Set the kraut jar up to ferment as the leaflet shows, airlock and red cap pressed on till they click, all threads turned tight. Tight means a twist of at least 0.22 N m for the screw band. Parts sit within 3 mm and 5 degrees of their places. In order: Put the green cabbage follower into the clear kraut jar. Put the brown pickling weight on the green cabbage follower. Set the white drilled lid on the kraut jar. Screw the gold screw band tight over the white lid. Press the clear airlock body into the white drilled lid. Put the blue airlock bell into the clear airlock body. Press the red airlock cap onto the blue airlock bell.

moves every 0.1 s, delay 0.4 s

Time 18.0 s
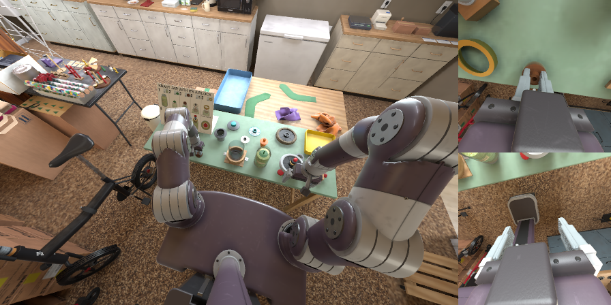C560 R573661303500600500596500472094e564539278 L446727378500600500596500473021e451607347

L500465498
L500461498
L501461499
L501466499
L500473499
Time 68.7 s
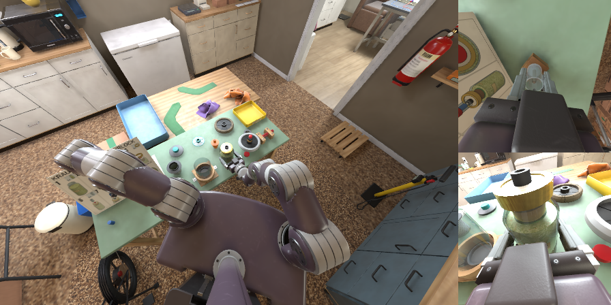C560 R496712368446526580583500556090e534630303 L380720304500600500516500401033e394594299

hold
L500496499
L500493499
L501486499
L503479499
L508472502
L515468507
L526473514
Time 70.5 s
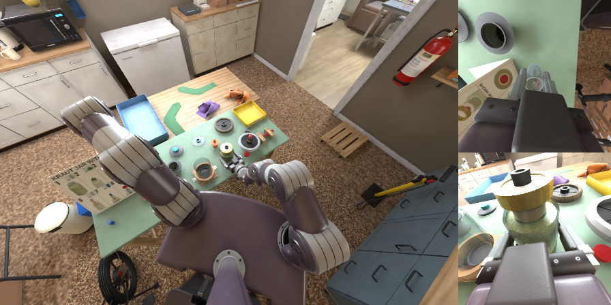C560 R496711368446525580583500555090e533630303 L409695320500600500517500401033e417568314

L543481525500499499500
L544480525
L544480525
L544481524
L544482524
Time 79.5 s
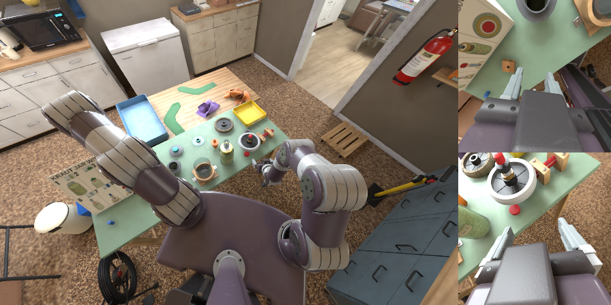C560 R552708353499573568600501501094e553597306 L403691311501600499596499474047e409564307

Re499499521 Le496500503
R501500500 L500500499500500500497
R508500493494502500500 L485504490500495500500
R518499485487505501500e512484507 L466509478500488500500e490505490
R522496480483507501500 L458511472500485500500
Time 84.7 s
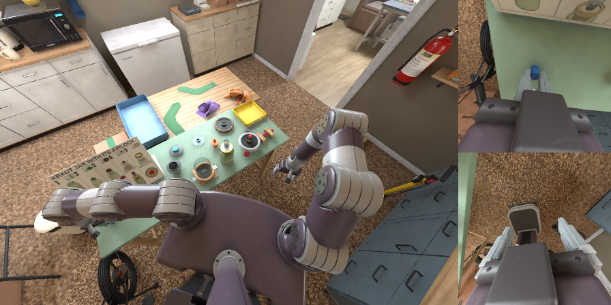C560 R576699327500600500596500473094e571574311 L339724269500600500585500552019e383613271

L528472517
L537476522
L543480526
R501500500 L545482527
L546482527
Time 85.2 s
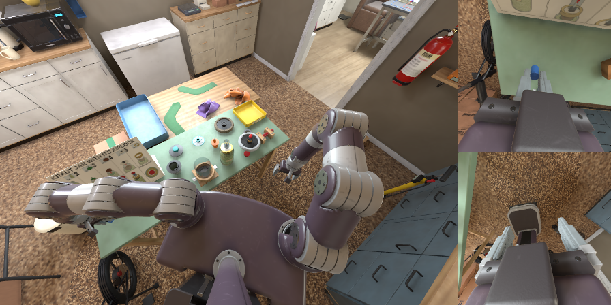C560 R576699327500600500596500473094e572574311 L343715272499600500585501552019e384600272

L546482527
L545483527
L545483527
L546482527
L546482527
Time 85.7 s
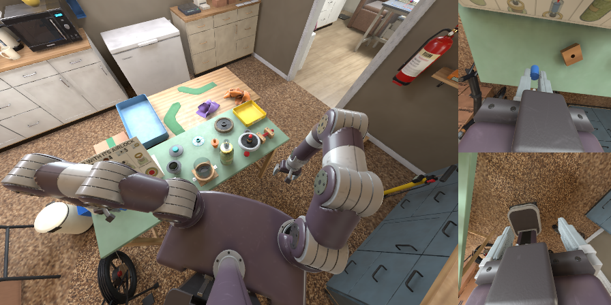C560 R576699327500600500596500473094e571574311 L367702287499600500585501552019e392577285

L545483527
L545482527
L545482528
L544481528
L544480528
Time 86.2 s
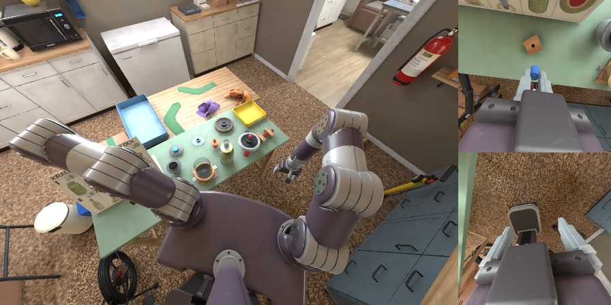C560 R576699327500600500596500473094e571574311 L389694301499600500585501552019e401567296

L544480529
L544480529
L544480529
L544480529
L544480530
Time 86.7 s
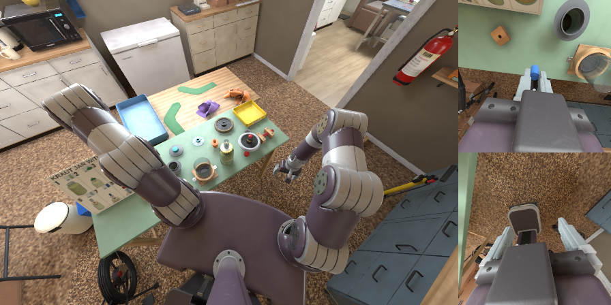C560 R576699327500600500596500473094e571574310 L414685316499600500585501552019e420557311

L544480530
L545479530
L545478530
L545479528500500499500
L546482526
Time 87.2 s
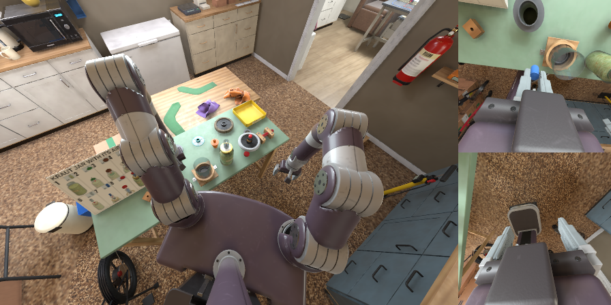C560 R575699327500600500596500473094e571574310 L438675331499600500585501552019e442548323

L546482527e528498494
L545482528e526500496
L545482527e523501499
L544483526e521503502
L541487524e519506504
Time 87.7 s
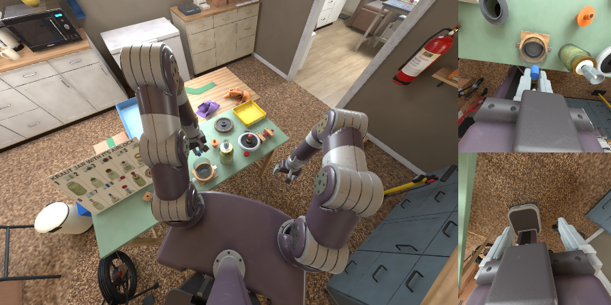C560 R575699327500600500596500473094e570574310 L464664348499600500585501552019e465542320

L536493521e517509507
L526502516e514511510
L517509510e510512512
L509509505e507510509
L504506502e504506505
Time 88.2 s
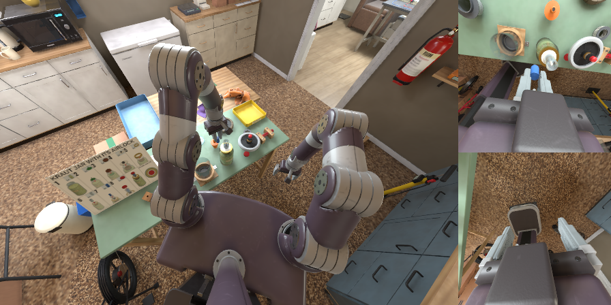C560 R575699327500600500596500473094e570574310 L487656363499600500585501552019e477544321

L501503500e502504503
Le501502502
L500499499e501501501
Le501501501
Le501501501
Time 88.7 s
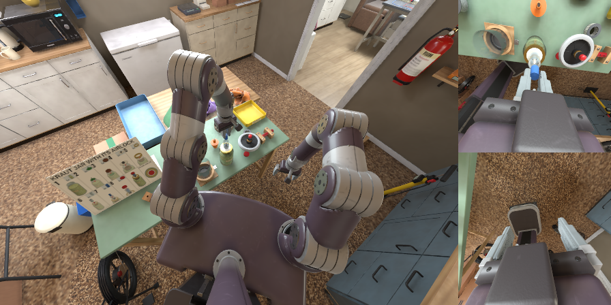C560 R575699326500600500596500473094e570574310 L494660367500600500585500552019e480548325

Le500501501
L499499498e500501500
L498499497e500500500
Le500501501
Le500501501
Le501501501
Le501501501
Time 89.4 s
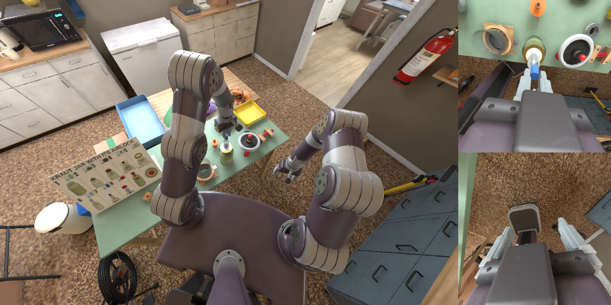C560 R575699326500600500596500473094e570574310 L494660367500600500585500552019e480548325

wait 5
L500502499
L499505499
L499510498
L499513498
L500515499
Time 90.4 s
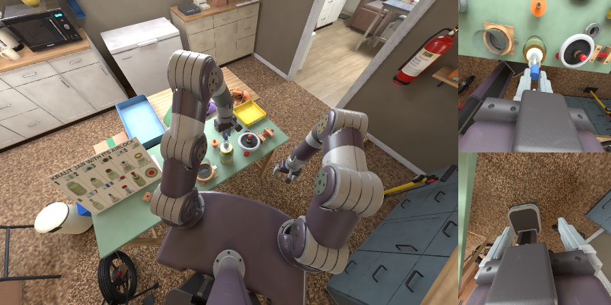C560 R575699327500600500596500473094e570574310 L494660367500600500585500552019e480548325

L500515499
L500515499
L499514499
L499509499
L500505499
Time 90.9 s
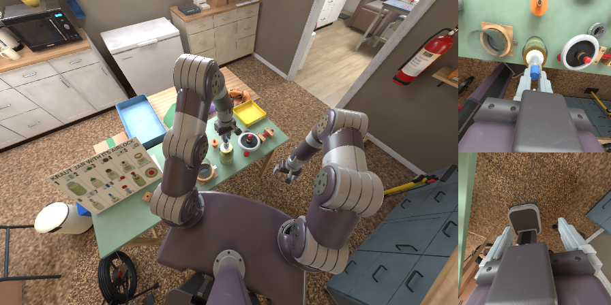C560 R575699327500600500596500473094e570574310 L494667367500600500585500552019e481552328

hold
hold
hold
hold
hold
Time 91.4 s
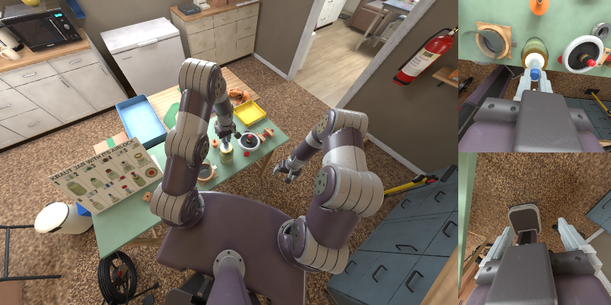C560 R575699326500600500596500473094e570574310 L494673367500600500585500552019e482556331

hold
L499499499500500500510
L499499499500500500508
hold
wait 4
L500497498
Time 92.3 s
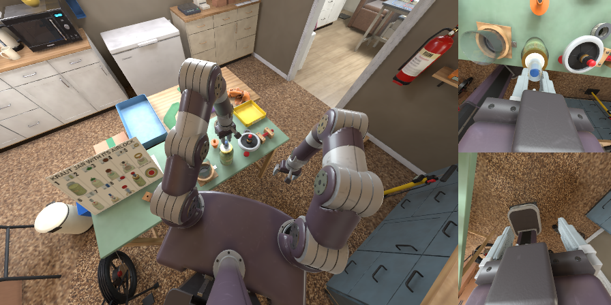C560 R575699326500600500596500473094e570574310 L494673367500600500585500552027e482556331

L500493498
L501486499
L503482500501502500504
L512483500503506502500
L522488501505510503507
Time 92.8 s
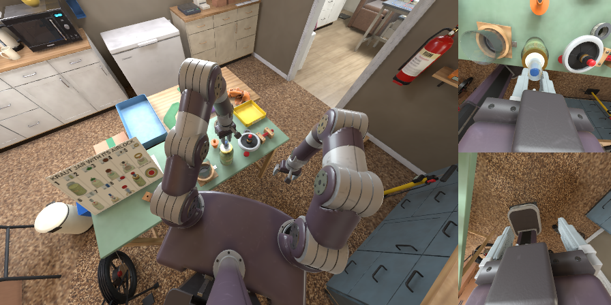C560 R575699326500600500596500473094e570574310 L494672366500600500585500552027e482556331

L530496502507512503500
L534505503508514503505
L531513502509515503500
L526518502511514503504
L518521501511511503500
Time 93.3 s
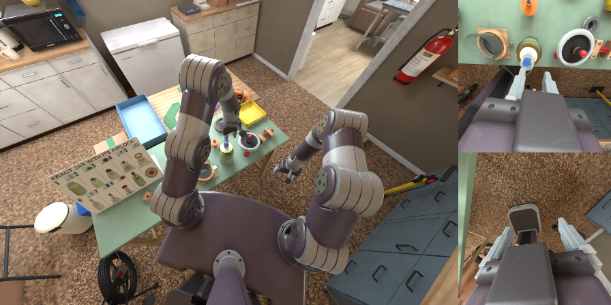C560 R575699327500600500596500473094e570574310 L503665368497600508592500540037e487552325

L510523499511509502500
L507524498511509501505
L507524497510508500500
L507524497511508500500
L507526498512509500504
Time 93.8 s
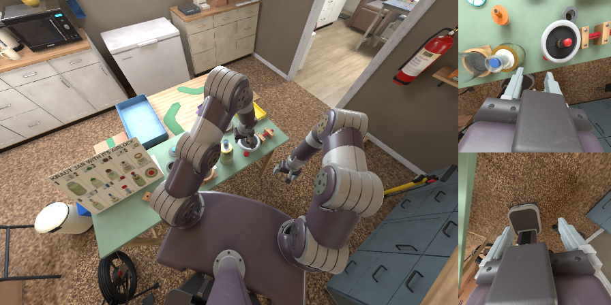C560 R575699326500600500596500473094e570574310 L515674369494597525598501519046e497557325

L509531498513510500500
L510534498515510499504
L510536498516511498500
L508537498515511498500
L506540500515509498500
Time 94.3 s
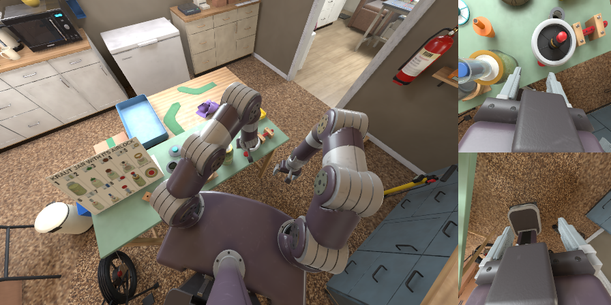C560 R575699327500600500596500473094e570574310 L519689369499589545600501502055e506569326

L505537502513507498500
L502530503510505498500
Re500501501 L500522503507503498500e487536488
Re500500502 L499513501504502499500e490523491
L498506500502501499500
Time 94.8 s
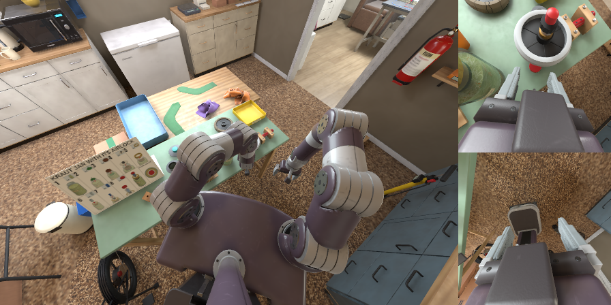C560 R575699327500600500596500473094e570574311 L525710369511574567599501484059e508597319

L498502499
hold
hold
hold
hold
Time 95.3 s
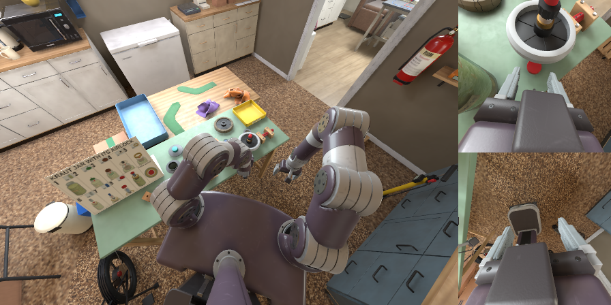C560 R575698327500600500596500473094e570573311 L526718370515567573598500479059e504613314

L500501503
L501505506
L502510511
L503514515
L503514516
L503512514
L501508509
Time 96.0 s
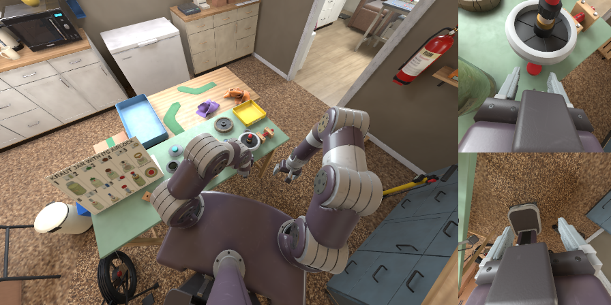C560 R575698327500600500596500473094e570573311 L526720372515567573598500479059e504615315

L500504504
L500501501e488512488
hold
hold
L499500499500500500460
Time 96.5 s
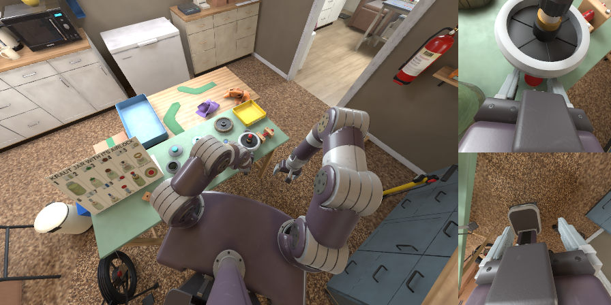C560 R575698326500600500596500473094e570573310 L528727380515567573598500479059e503624318

L499500500500500500460
L500499500500500500460
L500499499500500500490
L499499499500500500490
L499499499500500500490
